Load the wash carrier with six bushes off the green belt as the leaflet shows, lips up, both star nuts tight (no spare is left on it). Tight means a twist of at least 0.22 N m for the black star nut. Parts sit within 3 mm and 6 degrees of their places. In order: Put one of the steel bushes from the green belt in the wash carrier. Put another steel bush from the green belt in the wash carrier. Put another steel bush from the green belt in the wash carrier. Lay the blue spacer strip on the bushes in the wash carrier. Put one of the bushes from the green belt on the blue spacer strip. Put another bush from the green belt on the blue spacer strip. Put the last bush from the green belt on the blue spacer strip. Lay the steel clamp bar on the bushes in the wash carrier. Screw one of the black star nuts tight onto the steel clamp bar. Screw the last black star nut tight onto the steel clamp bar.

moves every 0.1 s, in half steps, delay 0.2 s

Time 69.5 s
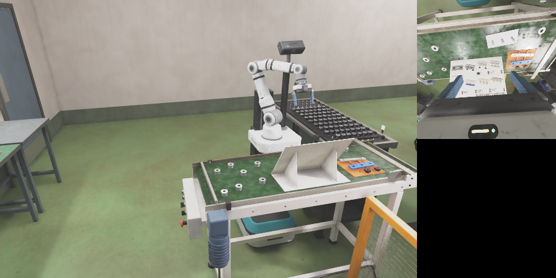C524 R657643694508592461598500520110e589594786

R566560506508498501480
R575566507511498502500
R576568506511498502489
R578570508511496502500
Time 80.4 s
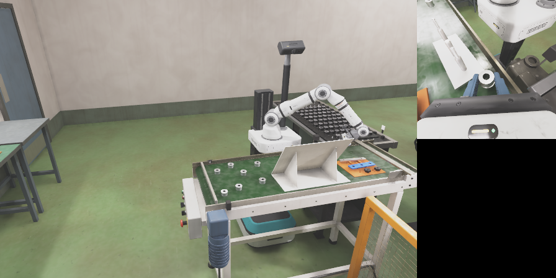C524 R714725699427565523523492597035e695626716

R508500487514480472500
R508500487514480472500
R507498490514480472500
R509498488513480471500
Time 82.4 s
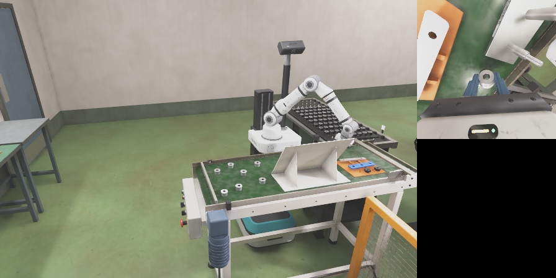C524 R723726686500591541427472562035e672609708

R506498488514480472500
R507500490514480472500
R507500490516480471500
R507500490516480471500
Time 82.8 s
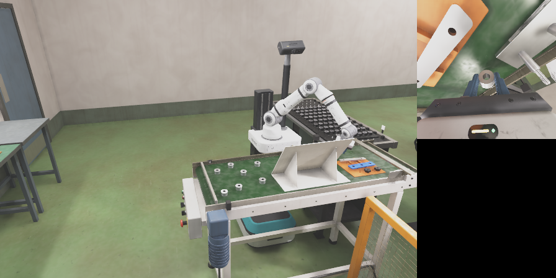C524 R725726683512585551413483547035e670612702

R504502492513482473500
R504510492509488481500
R504516495505494489500
R500518497502498496500
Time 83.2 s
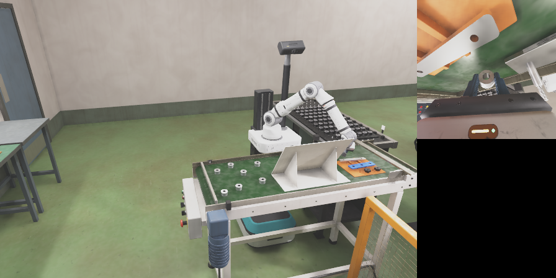C524 R726726681520576562406498533035e670617696

R500514500
R500508500
R500504500500500500518
hold
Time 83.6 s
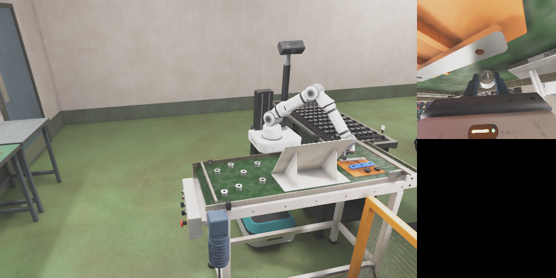C524 R727730680521574564405500532035e671620693

hold
hold
hold
hold
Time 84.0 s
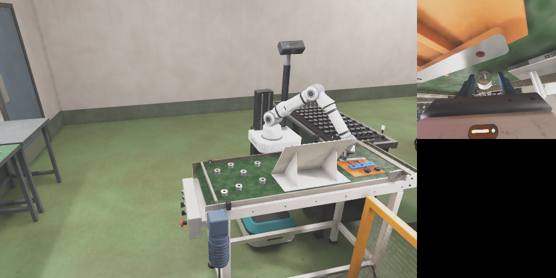C524 R727730680521574564405500532053e671620693

hold
hold
hold
hold
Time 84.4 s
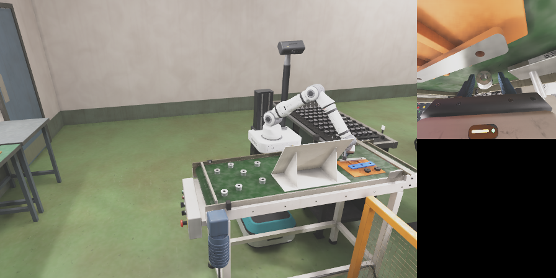C524 R727730680521574564405500532053e671620693

hold
R500500500490500503500
R501500502478500507500
R502500503471500511500
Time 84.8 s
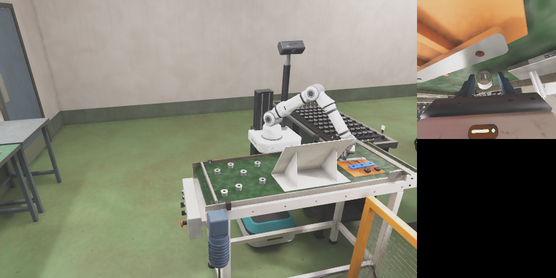C524 R727730680521575563405500532053e671620693

R502500503468500511500
R501502502467500512500
R500500500465500513500
R501500502465500510500
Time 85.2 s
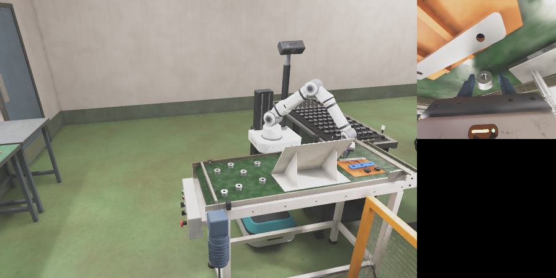C524 R727731681515588545405500532053e671614700

R501500502465500510500
R500500500467500512500
R503500500467500512500
R503500500464500512500
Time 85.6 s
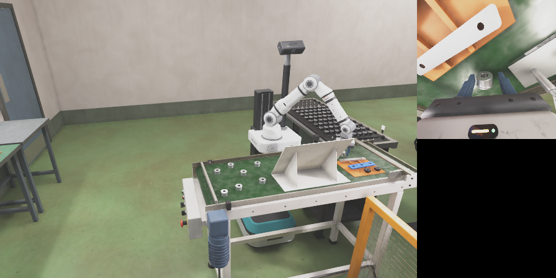C524 R727731681507598521405500532053e672608709

R501500502464500512500
R501500502467500512500
R503500500467502512500
R500500500467502512500
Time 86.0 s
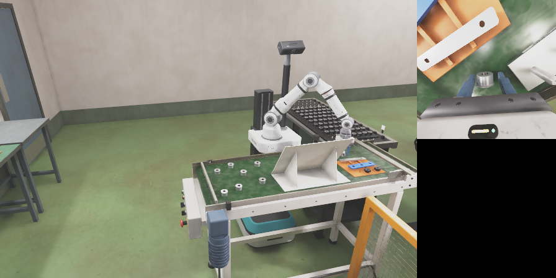C524 R727731681498600495405500532053e674605718

R501498502465500510500
R501498502465500510500
R501500502465500513500
R500500500465500513500
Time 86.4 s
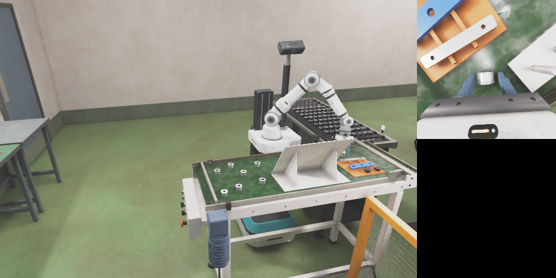C524 R728731681490595470405500532053e677605724

R500498500465500510500
R501498502465500510500
R503498500467500512500
R503498500473500510500
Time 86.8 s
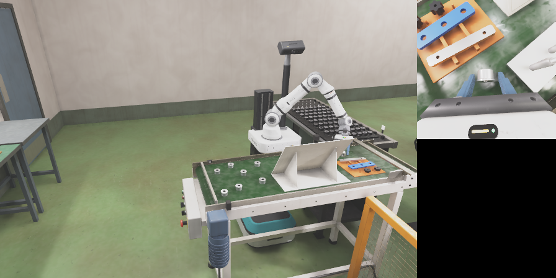C524 R728731681482582446405500532053e683608730

R500498500479502505500
hold
R500500500497500502500
hold
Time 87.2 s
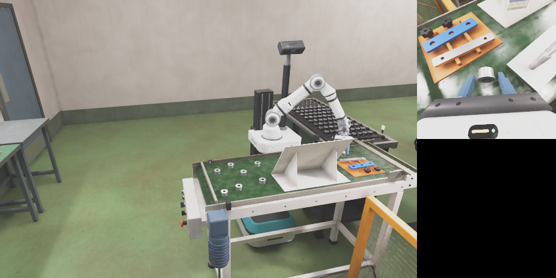C524 R728730681477570432405500533053e690613734

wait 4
R498500501
hold
hold
hold
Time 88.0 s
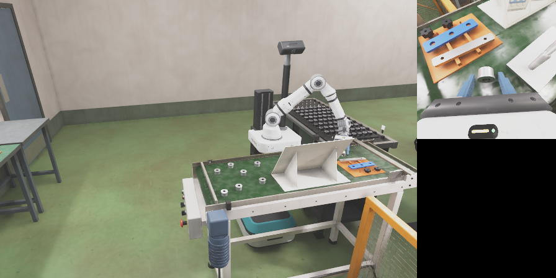C524 R728730681476569432405499533053e690613735

R500502500499500498474
R500500497
R502484499
R500468500502500499500
R498460501505508496500
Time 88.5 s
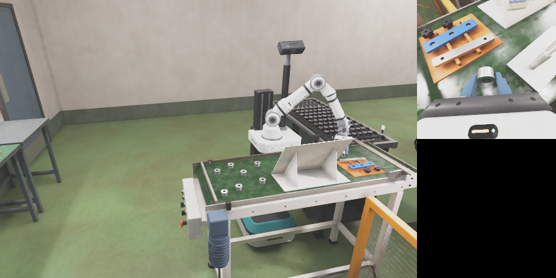C524 R728730681477569432405500533041e690613735

R498462501508516497500
R496472501507522490500
R491482502505526484500
R487488502502528479500
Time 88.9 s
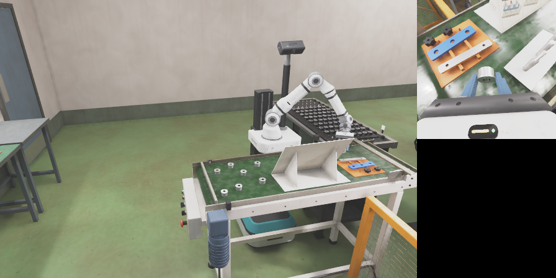C524 R728723681473573437408501540040e686609735

R490490503499528476500
R487490502498528477500
R484488502498526477500
R487488502499526476500
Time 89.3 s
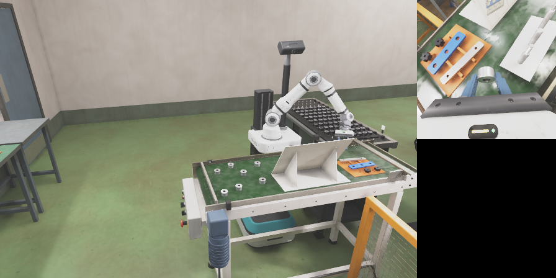C524 R726720682473578443420515558040e682606734

R488490504499528476500
R488490504498528477500
R485490503498528477500
R486488501498528474500
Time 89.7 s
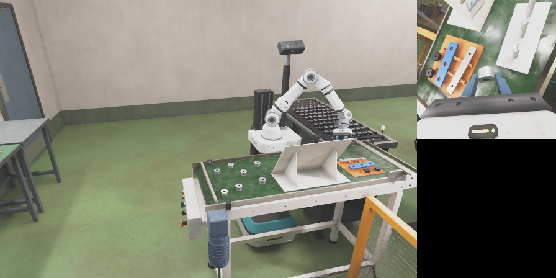C524 R723718682477581447435528571040e677602734

R487488502498526474500
R487490502498526477500
R487490502498528477500
R487490502499528476500
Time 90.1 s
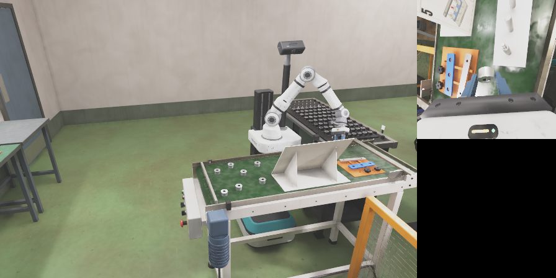C524 R720716683482585450461540583040e671598734

R487488502499526476500
R487488502499526476500
R488490504499528476500
R487490502498528477500
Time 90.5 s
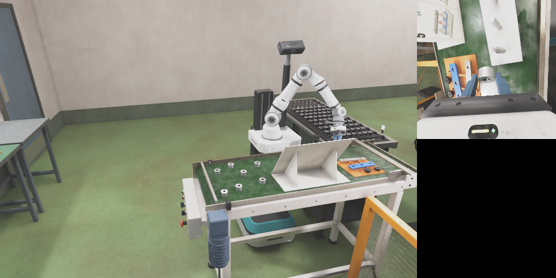C524 R717714683488587453487546588040e665595735

R487488502498528477500
R487488502499528476500
R487488502499526476500
R487490502497526475500
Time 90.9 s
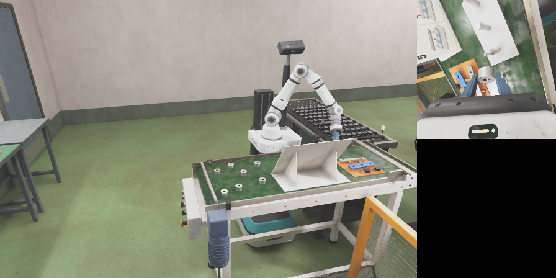C524 R714712684494588454515547587040e660592736

R487490502497528475500
R487488502499528476500
R487488502499526476500
R486488501498526477500
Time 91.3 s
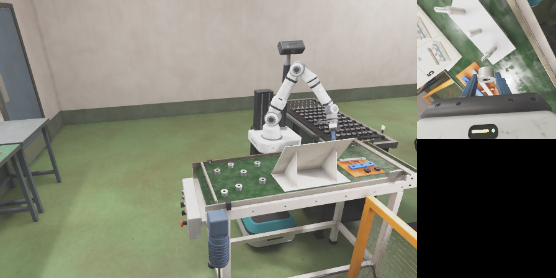C524 R711710684501588453541543581040e654590737

R487488502498528477500
R487490502499528476500
R488490501499528476500
R487490502499528476500
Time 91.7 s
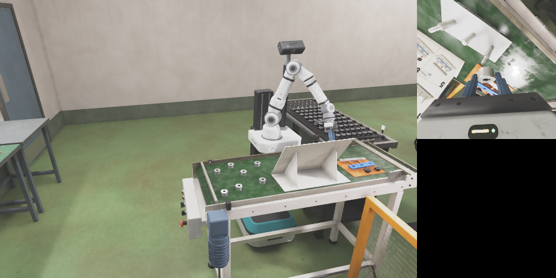C524 R708707684507587451564534569040e648588739

R487488502497526475500
R487488502497526475500
R487488502499528476500
R487488502499528476500
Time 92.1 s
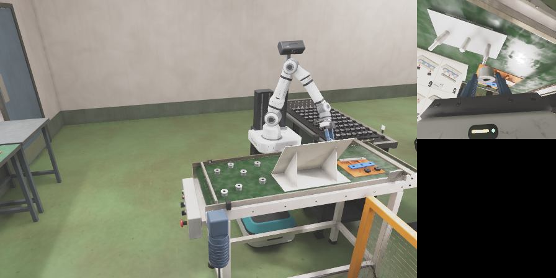C524 R706705685513584447582521554040e643586742

R487490502498526477500
R488496501497522480500
R491504502500518483500
R496510501500510490500
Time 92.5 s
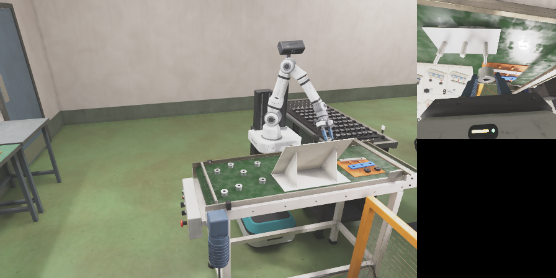C524 R703703685517581443593506536040e639585744

R497510500
R500508500
hold
hold
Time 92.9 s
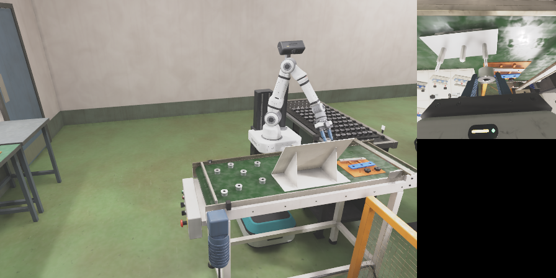C524 R702705685518579442595500530040e639585743

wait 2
R498506504
R498514507
R500524503
R500530500
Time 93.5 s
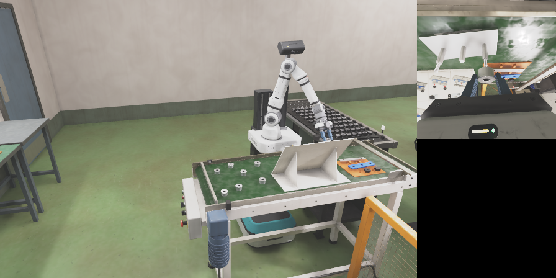C524 R702706685518579442595500530040e640585743

R500530500
R498526501
R498524501
R500526500
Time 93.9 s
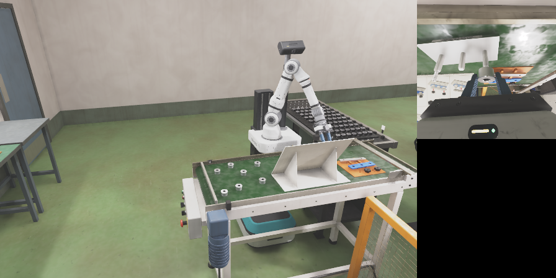C524 R702712686518579442595500530040e646587741

R500532500
R498536501
R497538502
R498538504
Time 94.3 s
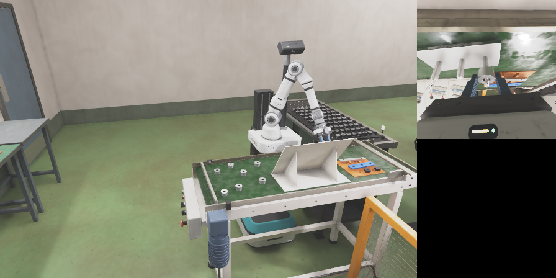C524 R702718685518579442595500530040e652589738

R496528505
R496518505
hold
hold
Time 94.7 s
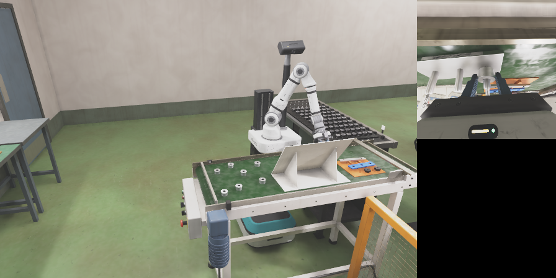C524 R702725685518579442595500530040e659592734

R496500505
hold
R498498501500500500500
hold
hold
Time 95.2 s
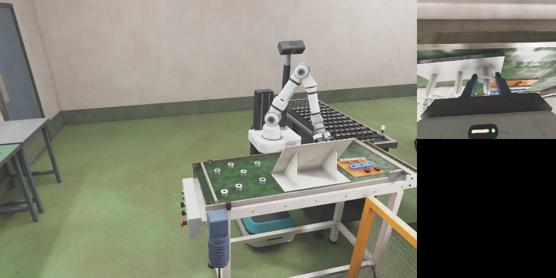C524 R702727685518579442595500530040e661593734

hold
R500498500
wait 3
R500498500500500500515
R500500500500500500511
hold
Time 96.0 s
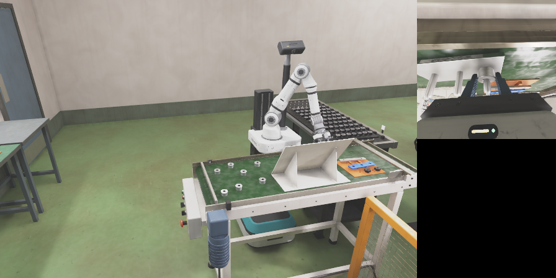C524 R702726685518579442595500530040e661593734

hold
hold
R498492501504500502500
R497478502511502505500
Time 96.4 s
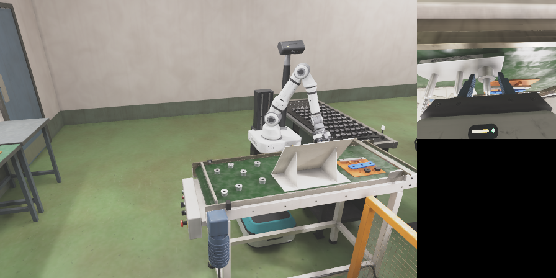C524 R702727685518579442595500530051e661593734

R496466501516502505500
R497460500520500507500
R499456498520500507500
R500458500519500506500
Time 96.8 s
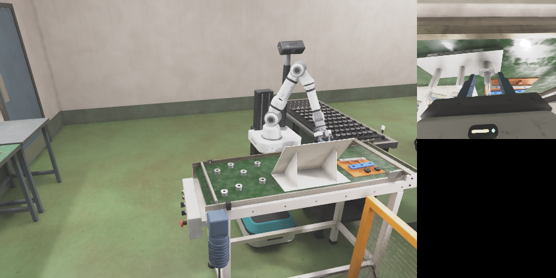C524 R701721685515585449596501529051e654590735

R500458500519500506500
R499456498522500506500
R496456498525500507504
R482462496523498508500
